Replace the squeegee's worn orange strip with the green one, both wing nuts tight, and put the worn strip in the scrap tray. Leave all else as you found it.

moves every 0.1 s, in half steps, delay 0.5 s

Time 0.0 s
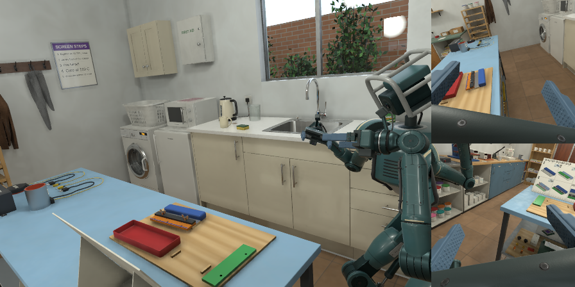C514 R604597582472507404410462524110e672646636 L584567480429507570565544562110e614632414

hold
R500496500 L500494500
R500482500e500482500 L500482500e500482500
R500464500e500464500 L500466500e502466500
R500450500e500452502 L500452500e500452500
R500446500e496450506 L500446500e494444498
R500450500e496454504 L500450500e496448498
R500458500e500458500 L500456500e500456500
R500460500e502460498 L500458500e502460500
R500460500e502458498 L500458500e500460500
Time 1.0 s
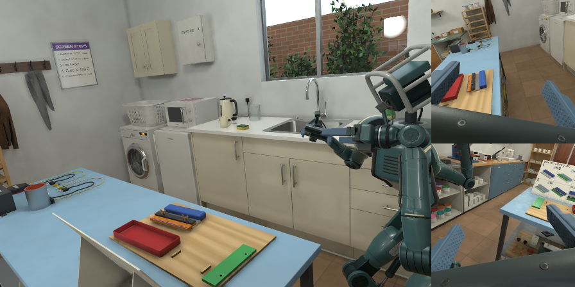C514 R604591582472507404411462524110e672642637 L584561480429507570565544562110e614628414

R500464500e504462496 L500466500e504468502
R500478500e506474494 L500480500e508482504
hold
hold
hold
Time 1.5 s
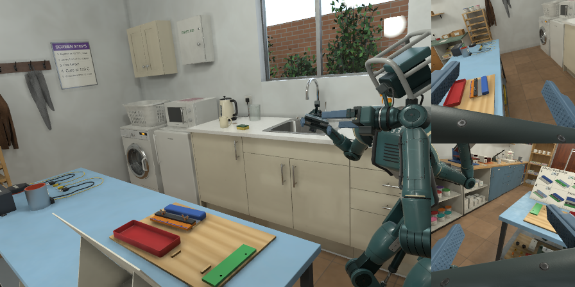C514 R604579582472507404410462524110e672630637 L584549480429507570565544562110e614615414

hold
hold
B501499501
R500500500 B504497503
B508493506
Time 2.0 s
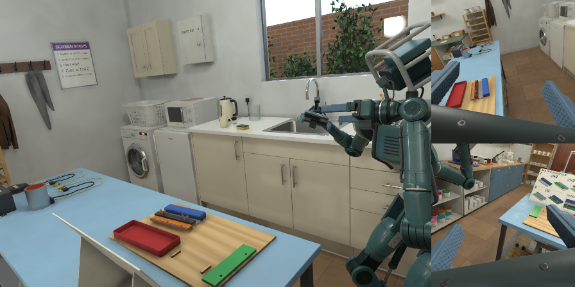C514 R604575582472507404410462524110e672625636 L584545480429507570565544562110e615611414

B512489510
B515486514
B519483517
B523480519
B527477522
B530474525
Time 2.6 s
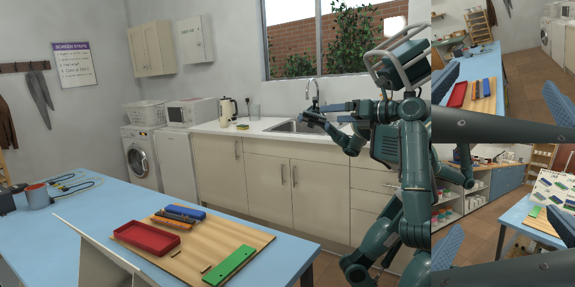C514 R601575583473507404410462523110e670625638 L583545480428507569564544563110e614611415

B533472528
B535469530
B538467533
B540466534
B543464536
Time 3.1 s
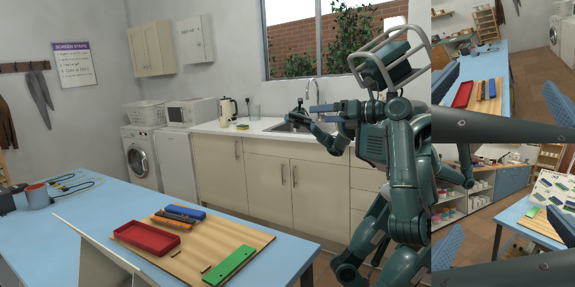C514 R586575587480507402409462516110e652625646 L574545484423507564560544567110e610611421

B544463536
B545462537
B546461538
B546461539
B547461540
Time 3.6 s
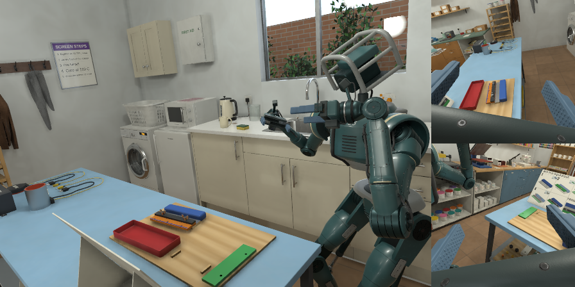C514 R559575593491507401408462506110e619625658 L559545489416507555552544574110e602611429

B546462539
B545462538
B545462538
B543463536
B542464535
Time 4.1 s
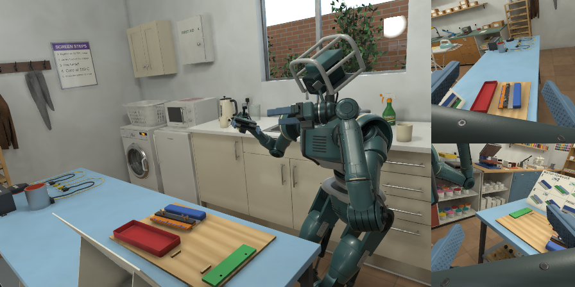C514 R525575595505507400408462493110e576624668 L540545492410507542541544580110e591611439

B540465534
B537468531
B534470529
B532473527
B529475525
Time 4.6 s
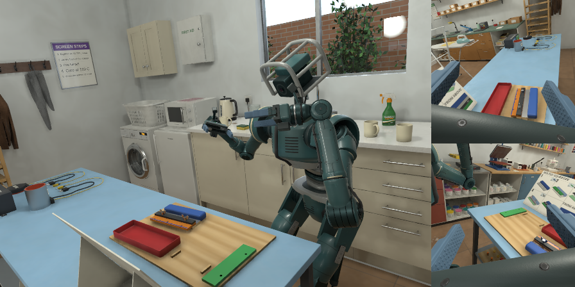C514 R493575593519507402410462480110e533624672 L521545493405507530530544585110e579611447

B526478522
B522481518
B518484516
B514487513
B510490509
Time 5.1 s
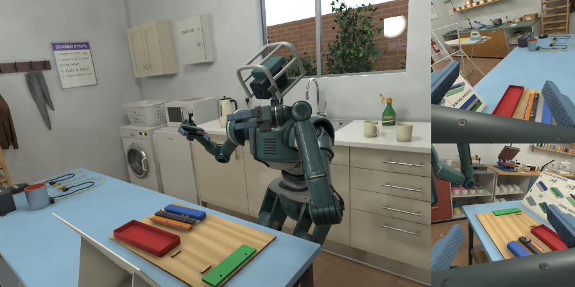C514 R467575588529507405412462471110e497624671 L506545492402507519520544588110e568611453

B507494505
hold
hold
hold
hold
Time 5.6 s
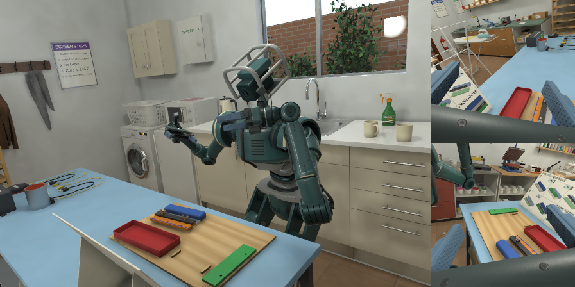C514 R453575584535507406414462465110e477625668 L498545490401507513515544589110e562611455

hold
hold
hold
R500516484498498509460 L489516504502496491460
R499530469498496516460 L486520505504496488460
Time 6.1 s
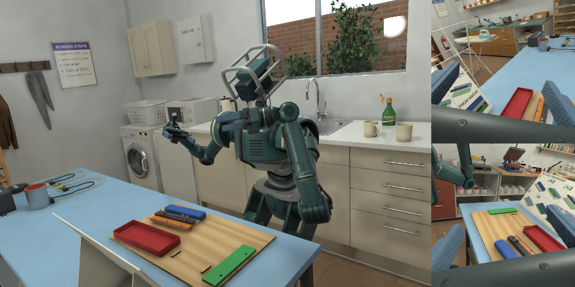C514 R452575583535507407414462465110e474625668 L498545490401507513515544589110e561611456

R498524473497498513460 L490512503501498493460
R499508489498500506463 L498504499500500497460
R500500500 L500500500500500500460
L500500500
hold
hold
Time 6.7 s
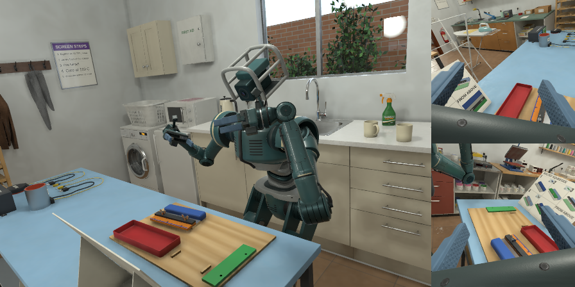C514 R452579579536508407418456464091e473625667 L496548490401512511515542590095e561609455

hold
hold
R500514484498498509500 L484512508507502491500
R497532465498496519500 L465524513515506481500
R493552444495494529500 L443538521526510470500
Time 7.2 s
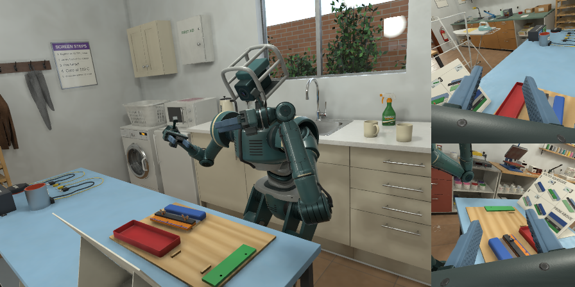C514 R452579579536508407418455465059e473626666 L495548490401512511515542590051e561609455

R490568431494492536500 L429550528532514462500
R486578428504490537500 L423560536535512456500
R476586430518488532500 L424566542530510452500e434490517
R464588442538488520500 L431570545525508451500e433490521
R453588456555490508500 L436576549521506450500e436492523
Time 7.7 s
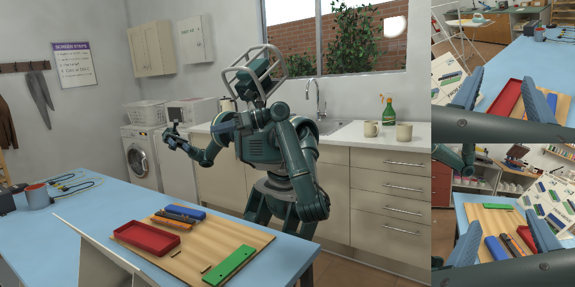C514 R451584574537510408423447464059e472627665 L491551492403520515521534592050e559608455

R447578474567494499500 L442582548518500448500e439490526
R446566488569498493500 L447582548512498449500e439488529
R447560496570498492500 L456584547507494449500e451480520
R450556496569498490500 L461590543502492448500e458472515
R457546497560498491500 L468594538496488446500e463464512
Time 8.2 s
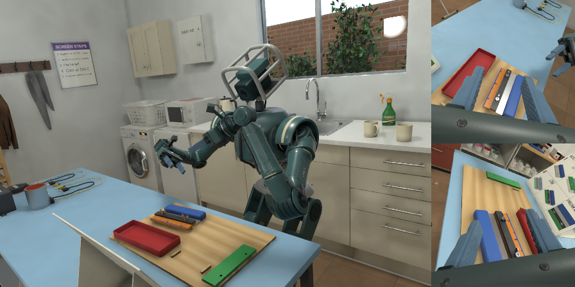C514 R446605557543534416443438446059e461624658 L472568503420550533536496593050e544605458

R466538498549500493500 L474598533492484445500e460462515
R479522501529500495500e480482464 L481600524485478448500e463452512
R492508501511500499500 L486600512478476450500e463448514
L492594497473472453500e461448520
L499590489471470457500e461446523
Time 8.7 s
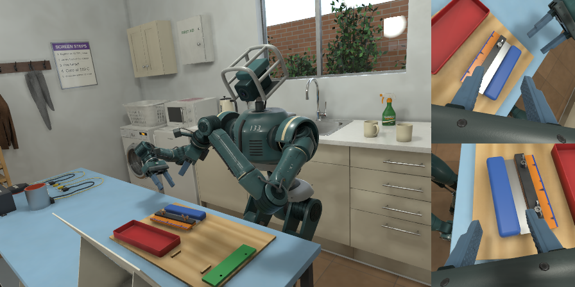C514 R433621553550572451443484419059e441612643 L459590515449579535524474593050e530601464

L500570484475476467500e472458519
L500550487480482477500e476476521
L501526493489490489500e487494513
Le496500505
hold
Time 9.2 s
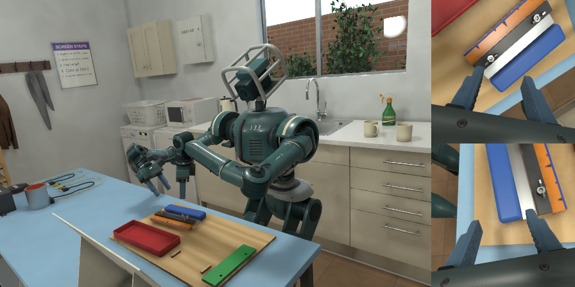C514 R429625554552578465444501417059e436608634 L456616519486598513494486599050e520589468

hold
hold
hold
R511518489 L501514518501500498500
R522536479 L503528538
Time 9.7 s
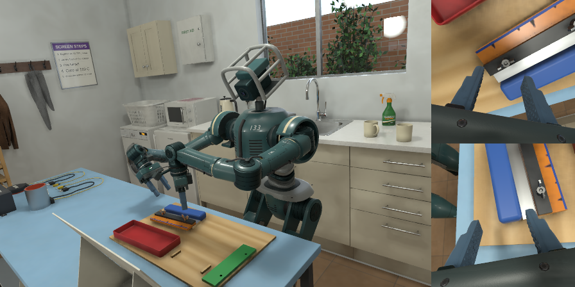C514 R429625553552578465444500417059e436608634 L455625516500600500481500598050e515583472

R532554472 L504540554
R532556472 L504540554
R526556477500498500500 L504540541
R517544485 L502534520
R508526493 L501522508500500500500
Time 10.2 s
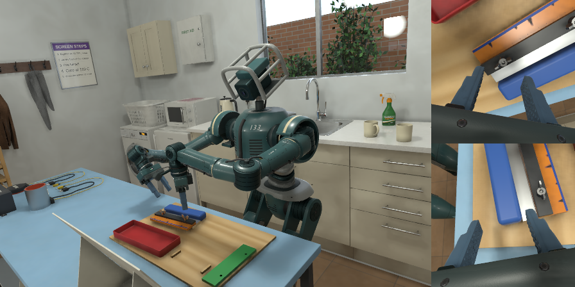C514 R431628552552578465444500417059e436608634 L456627519500600500481500598050e515584473

hold
hold
R500500500500502500472
hold
R500500500500500500500
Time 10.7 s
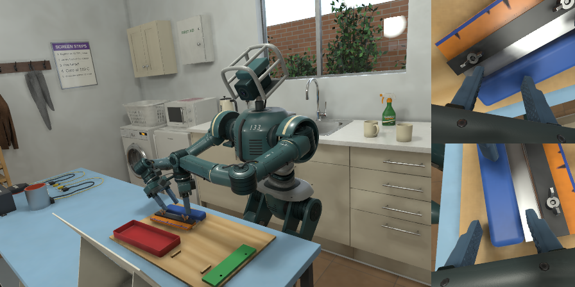C514 R437640546553578465444501417059e439615632 L457637529501600500481500598050e511589478

hold
hold
hold
hold
R500504500
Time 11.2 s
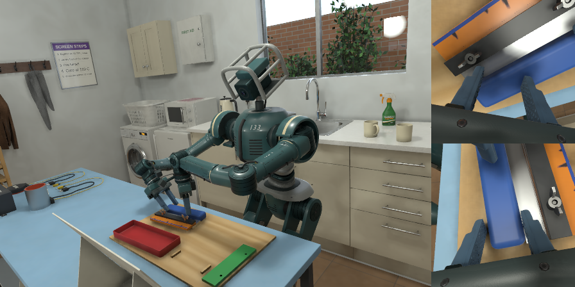C514 R437641546552578465444500417045e440615632 L457637529500600500481500598050e511589478

R500510500
hold
hold
hold
L498500499
hold
L497500498
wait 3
L479500501
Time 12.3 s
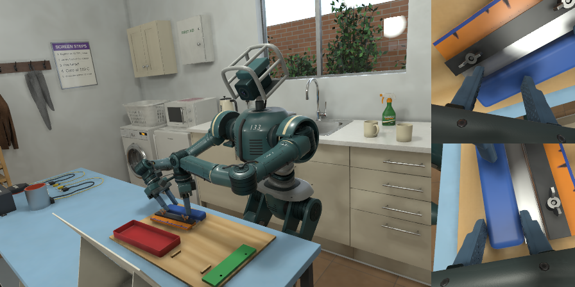C514 R437641546552578465444500417045e439615632 L457637529500600500481500598050e511589478

L459500501
L451500487
L462500468
L486500453
L519500454
L542500466
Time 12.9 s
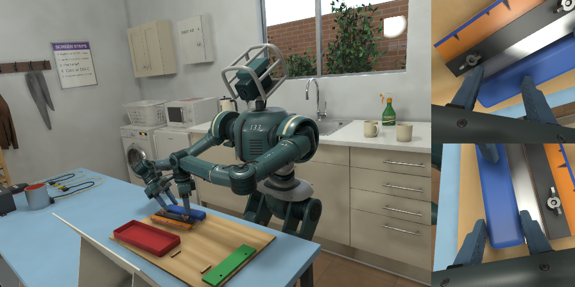C514 R437641546552578465444500417045e439615632 L455637529500600500481500598050e511589479

L551502489
L548502523
L535502543
L503500548
L474500543
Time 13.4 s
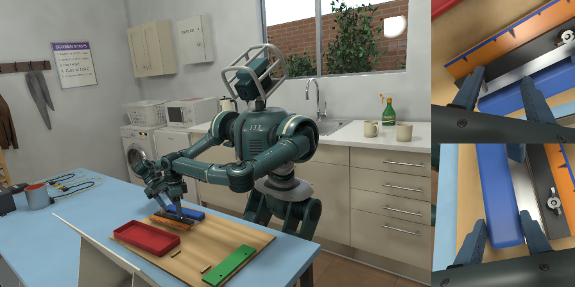C514 R437641546552577464443500418045e440615632 L450636522500600501482499598050e511588478

L455500525
L448498502
L454498474
L469498455
L503500451
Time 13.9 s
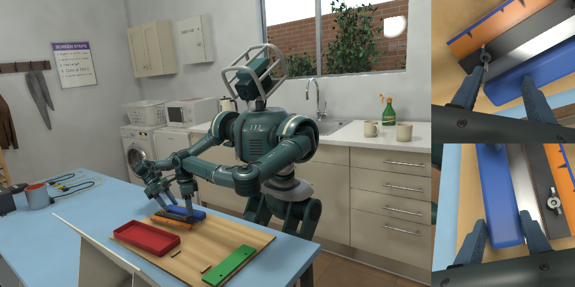C514 R437641546553577465445500417045e439615632 L458637526500600500481500598051e513589475

L531500461
L549500480
L552502502
L542502531
L522502550
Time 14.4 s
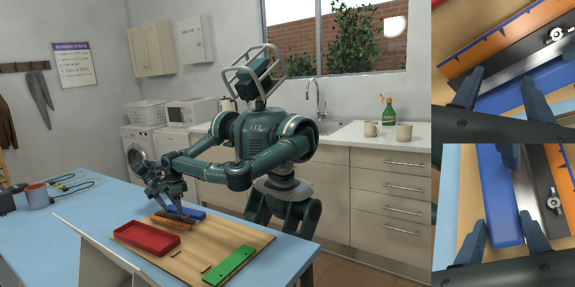C514 R437641546553577464444500417045e440615632 L448636525501600500481500598050e509587481

L489500550
L463500534
L447500512
L447500489
L462498465
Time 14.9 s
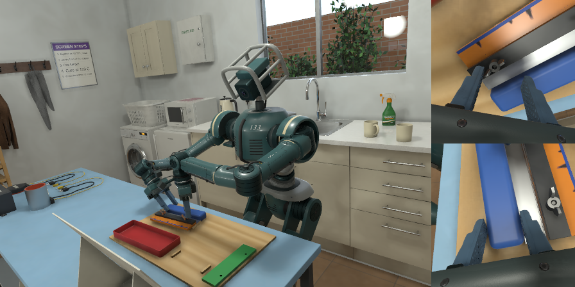C514 R437641546553577465444500417045e440615632 L458636522500600500481500598051e515589473

L487498449
L517498452
R500510503 L541500471
L553500494
L553502514
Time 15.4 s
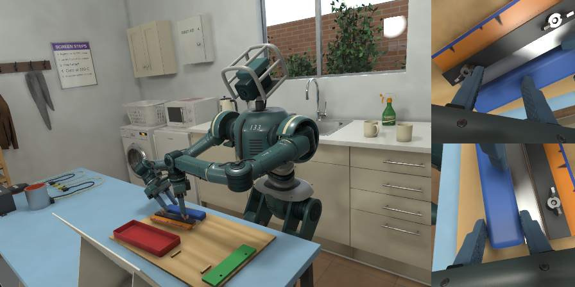C514 R437641546553577464444500417045e440615632 L450636528501600500481500598050e508588481

L532502540
L504502554
L474500546
L453500524
L446500498
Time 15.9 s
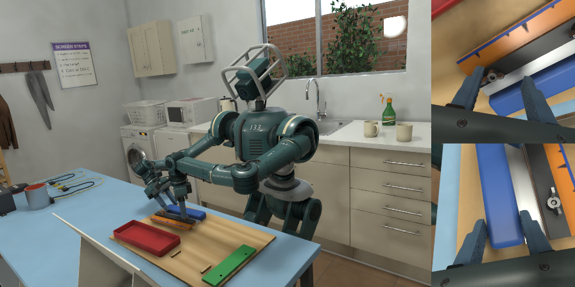C514 R437641546553577464444500417045e440615632 L455636520500600500481500598050e514588474

L449500478
L472498458
L504498447
L531498458
L548500481
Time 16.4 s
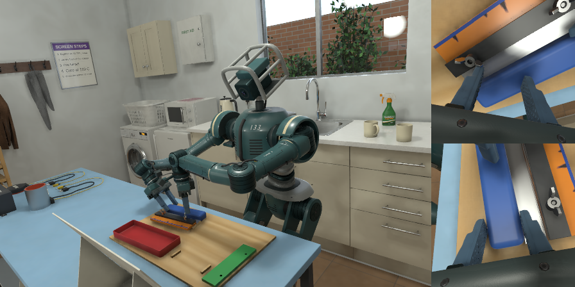C514 R437641546553577465444500417045e440615632 L454636529501600500481500598051e510588479

L553502511
L549502528e511514489
L518500545e488510516
L488500551
L460500538500500500500
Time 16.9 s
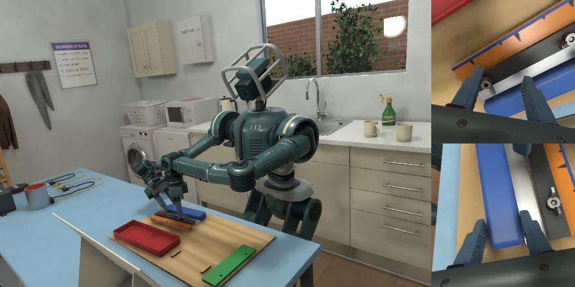C514 R437641546552577464444500417045e440615632 L450636520500600501481499598050e512587477

L449500513
L448500482
L456500465
L487500455
L519500454
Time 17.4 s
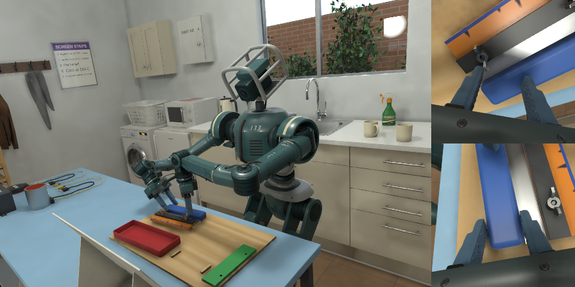C514 R437641546553577464444500417045e439616632 L458636527500600500481500598051e512589476

L541500471
L548500497
L546500523
L535502533
L518502516
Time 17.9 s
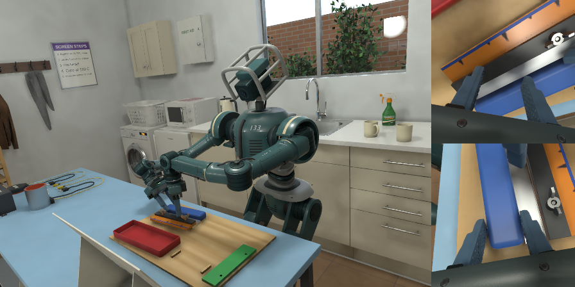C514 R437641546553577464444500417045e439616632 L448636524500600500481500598050e509587480

L500502487
L480500464
L468500457
L475500473
hold
